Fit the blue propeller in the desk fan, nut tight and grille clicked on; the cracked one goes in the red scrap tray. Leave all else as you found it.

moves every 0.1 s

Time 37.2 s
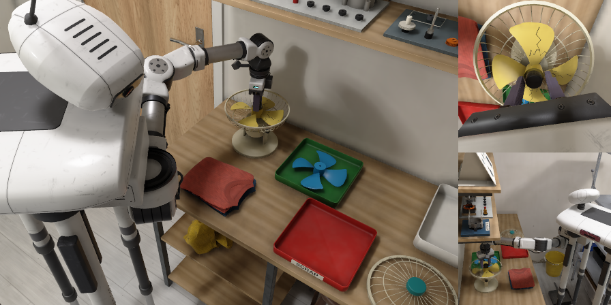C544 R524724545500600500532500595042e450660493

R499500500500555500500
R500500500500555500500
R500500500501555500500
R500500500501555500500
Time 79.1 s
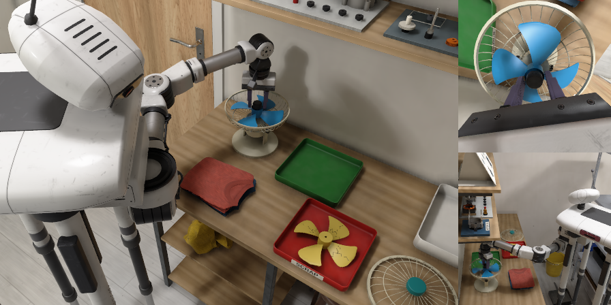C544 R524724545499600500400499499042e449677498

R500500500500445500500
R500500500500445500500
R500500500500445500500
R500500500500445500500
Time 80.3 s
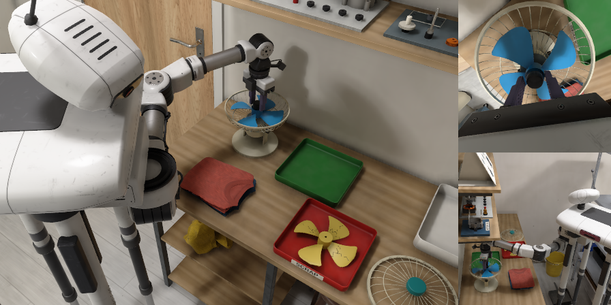C544 R524724545499600500570500428042e448673497

R500499500500445500500
R500500500499445500500
R500500500500445500500
R500500500500445500500
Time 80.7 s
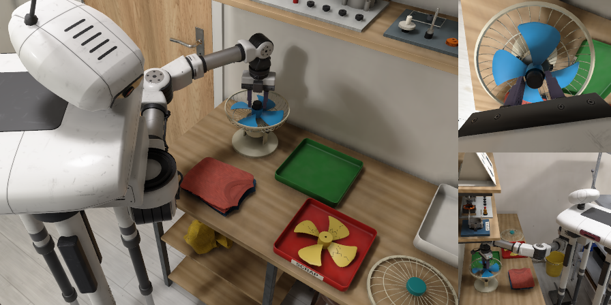C544 R524724545500600500600500498042e449671497

R500499500500445500500
R500500500499445500500
R500500500500457500500
R500500500500478500500
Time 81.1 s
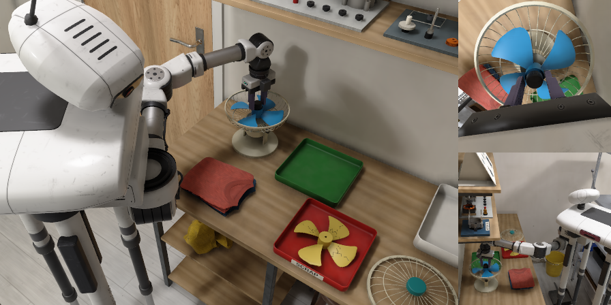C544 R524724545500600500576500565042e449669496

hold
hold
R500500500500500500460
R500500500500500500460
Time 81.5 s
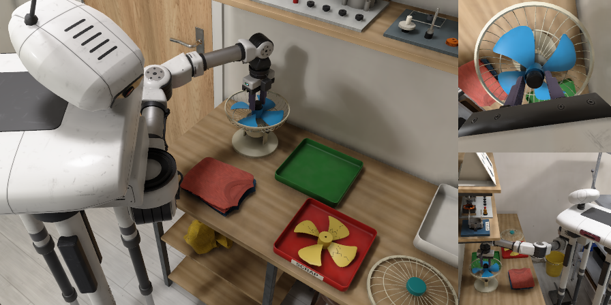C544 R524724545500600500572500569042e449669496

R500500500500500500460
hold
R500500500500500500469
hold
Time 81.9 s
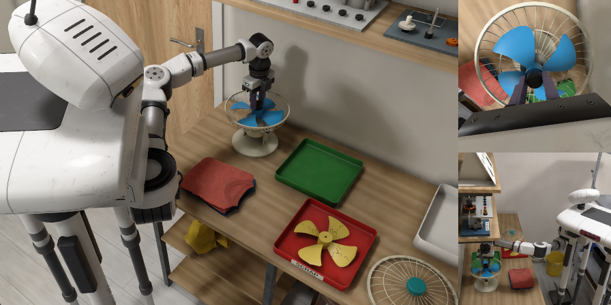C544 R524724545500600500572500569030e449669496

R500500500500512500500
R500500500500532500500
R500500500500548500500
R500500500500554500500
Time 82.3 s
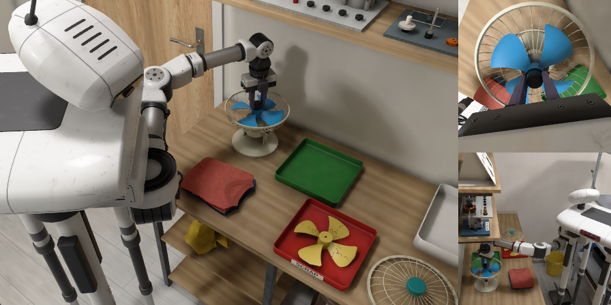C544 R524724545500600500596501528030e449670496

R500500500501555500500
R500500500501555500500
R500500500500555500500
R500500500500555500500
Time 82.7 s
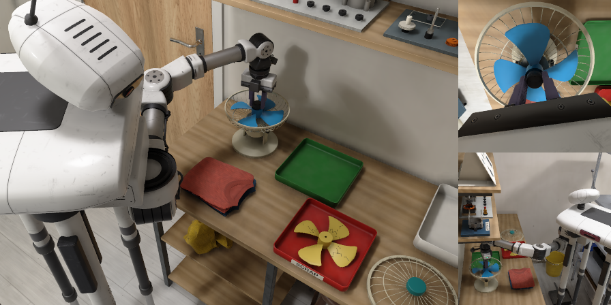C544 R524724545499600500588500453030e449672497

R500500500500555499500
R500500500500555499500
R500500500501555500500
R500500500500555500500
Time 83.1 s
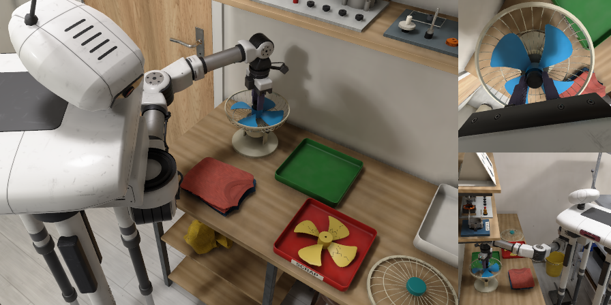C544 R524724545499600500529500404030e449674497

R500500500500555500500
R499500500501555499500
R499500500500555499500
R499500500500555500500
